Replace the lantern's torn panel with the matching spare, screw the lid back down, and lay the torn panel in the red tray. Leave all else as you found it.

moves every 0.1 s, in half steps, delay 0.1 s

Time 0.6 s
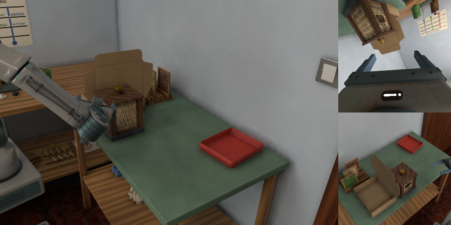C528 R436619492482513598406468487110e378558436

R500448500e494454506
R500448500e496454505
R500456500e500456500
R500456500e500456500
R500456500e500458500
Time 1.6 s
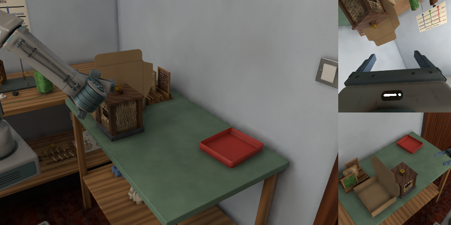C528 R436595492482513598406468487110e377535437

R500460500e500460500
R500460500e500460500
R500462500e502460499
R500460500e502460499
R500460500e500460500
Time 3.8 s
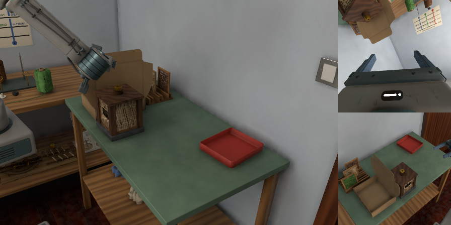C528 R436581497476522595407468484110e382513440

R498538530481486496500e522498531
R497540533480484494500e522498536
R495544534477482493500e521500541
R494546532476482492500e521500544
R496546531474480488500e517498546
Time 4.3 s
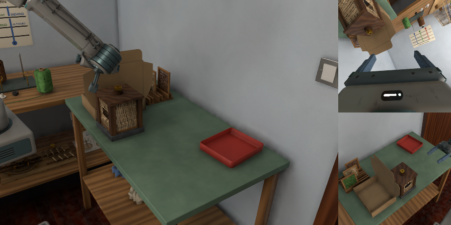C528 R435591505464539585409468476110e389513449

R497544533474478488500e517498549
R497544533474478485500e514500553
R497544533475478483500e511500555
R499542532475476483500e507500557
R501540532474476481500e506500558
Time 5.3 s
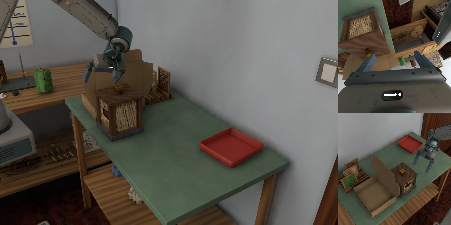C528 R435613522457582538416479450110e393513478

R509514537484476475500e483498551
R509510537484476475500e480498548
R511506536487476475500e477498545
R510502539488478477500e476500541
R510498539490478476500e476498537
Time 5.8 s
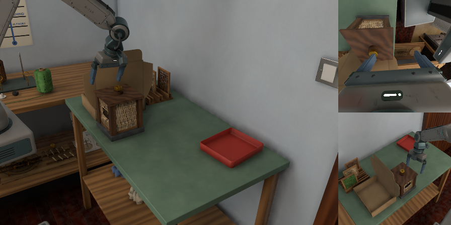C528 R438617531471594515426488434110e389513491

R509496537491480478500e475498535
R507494533492482479500e474498530
R507492533494482483500e477500527
R506490532497484483500e479500523
R504492528498486485500e480498517
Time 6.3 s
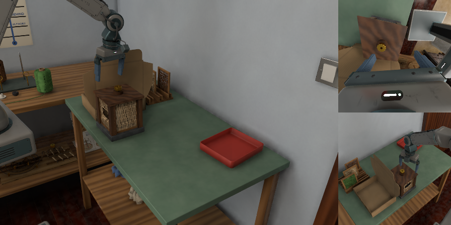C528 R441615541488599503438495422110e382513500

R501492523497488488500e484498515
R503494519496492490500
R502494515497494492500
R502496511500496496500
R500498504501498497500
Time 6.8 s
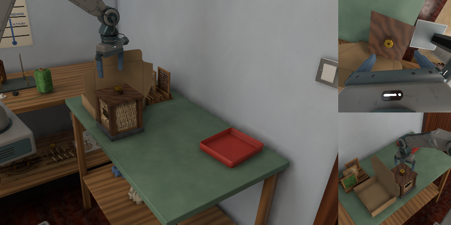C528 R442613547499600500446499416110e379513504

hold
hold
hold
R506514501500500500482
R517532504500500500460
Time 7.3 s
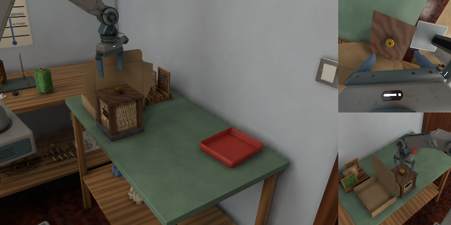C528 R442613548500600500446500416105e378512504

R525550506500500500466
R529562505500500500482
R521560503
R511552503
R503540501
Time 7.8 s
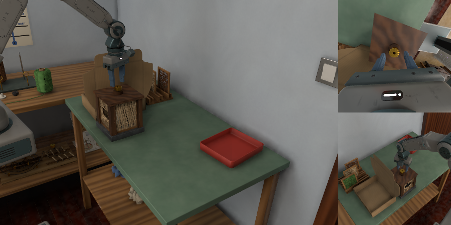C528 R448627549500600500447500415052e386518510

R502532499
R500518500
hold
hold
R499500498500500500460
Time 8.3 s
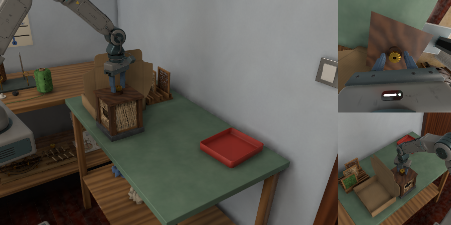C528 R448633549500600500447500415052e388521512

R502500499500500500460
R502500499500500500466
hold
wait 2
R499498498500468500500
R499498498500432500500
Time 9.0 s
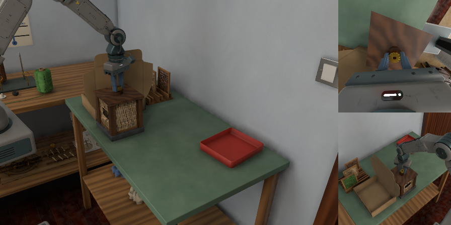C528 R448633549500600500447500415031e388521512

R499498498500408500500
R499498498499396498500
R500498500499390498500
R500498500500388500500
R500498500500388500500
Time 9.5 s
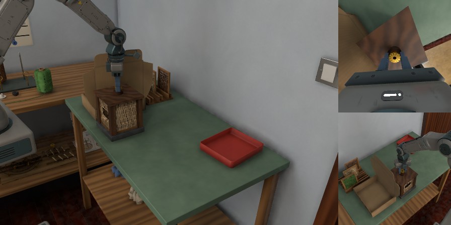C528 R448633549500600500526500403031e393521507

R500498500502388499500
R500498500502388499500
R499498498502388499500
R499498498501390497500
R499498498501390497500
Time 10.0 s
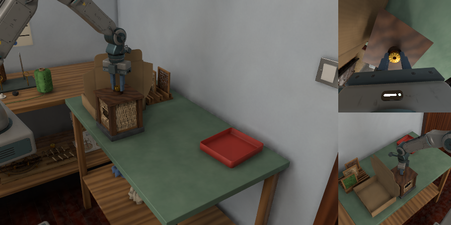C528 R448633549500600500596500474031e398521500

R499498498499388498500
R499498498499388498500
R499498498501388497500
R499496498502390499500
R499496498502390499500
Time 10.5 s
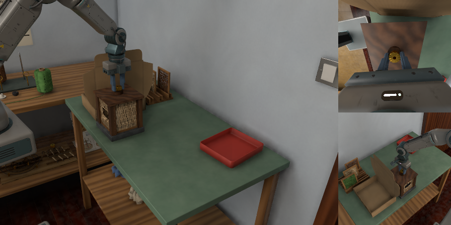C528 R448633549500600500572500569031e404523493

R499496498502390499500
R499496498502402499500
R497496499502420499500
R497496499502452499500
hold
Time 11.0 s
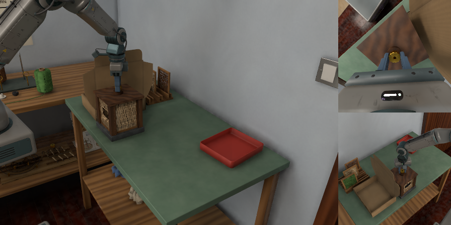C528 R448633549500600499488501599031e410526486

hold
hold
R499496498502502499511
hold
hold
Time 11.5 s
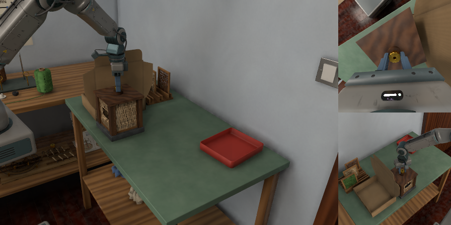C528 R448633549500600500481500598042e410527486

hold
R498502501500518500500
R498500501501548502500
R500500500501578502500
R503500501498598501500
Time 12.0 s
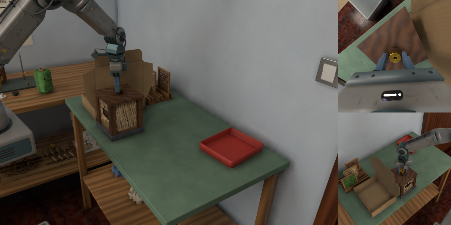C528 R448633549500600500497500600042e409526487

R500500500498608501500
R498500501501610502500
R500500500501610502500
R502500499498612501500
R501500502498612501500
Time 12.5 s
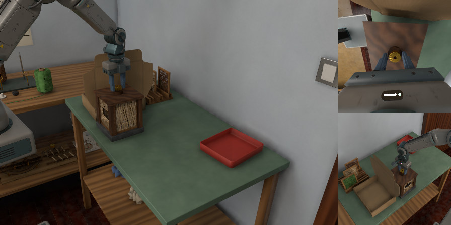C528 R448633549500600501581500559042e403522494

R500498500500610500500
R500498500501610502500
R500500500501612502500
R500502500498612501500
R499500498498610501500
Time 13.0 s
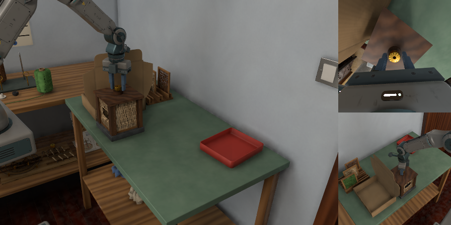C528 R448633549500600500592500460042e397521501

R500498500501610502500
R500500500501612502500
R500500500500612500500
R500500500500610500500
R500500500501604502500
